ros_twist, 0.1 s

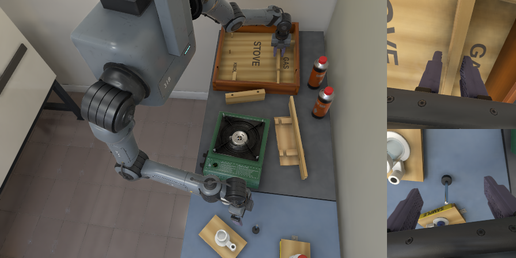R 383 -212 147, 16 0 -99, 0 100 0, 94. L 257 687 60, 0 0 -100, 96 27 0, 30. Base. Camera 457 -485 1262, -31 41 -86, 90 42 -13

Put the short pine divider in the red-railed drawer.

right_twist: {linear: {x: 0.000, y: 0.000, z: 0.000}, angular: {x: 0.00, y: 0.00, z: 0.00}}
right_gripper: {position: 0.094}
left_twist: {linear: {x: 0.008, y: -0.007, z: 0.080}, angular: {x: 0.00, y: 0.00, z: 0.00}}
left_gripper: {position: 0.030}
cmd_vel: {linear: {x: 0.000, y: 0.000}, angular: {z: 0.00}}
